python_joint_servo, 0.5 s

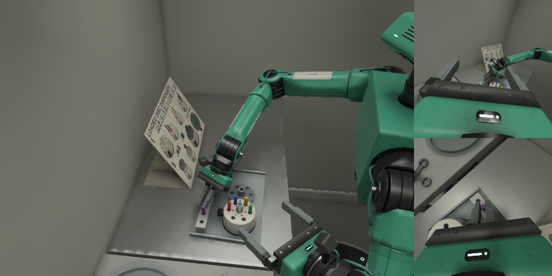R joints 78 12 -97 91 -116 41 20, 593 170 890, 26 61 -75, 92 -39 0, 11. L joints 0 36 66 137 -72 83 -15, 357 428 1217, 80 -59 -7, -60 -80 -3, 110. Torso joints 635. Base. Camera 330 859 1777, 26 -73 -63, -95 -31 -2
right.servo_j([1.358, 0.213, -1.690, 1.585, -2.020, 0.712, 0.355])
right.gripper.move(0.011)
left.servo_j([-0.007, 0.630, 1.155, 2.384, -1.252, 1.455, -0.269])
left.gripper.move(0.110)
torso.move(0.635)
base.move(0.000, 0.000, 0.000)

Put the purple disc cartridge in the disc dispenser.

right.servo_j([1.462, 0.231, -1.634, 1.664, -1.937, 0.800, 0.383])
right.gripper.move(0.008)
left.servo_j([-0.008, 0.628, 1.156, 2.384, -1.251, 1.456, -0.272])
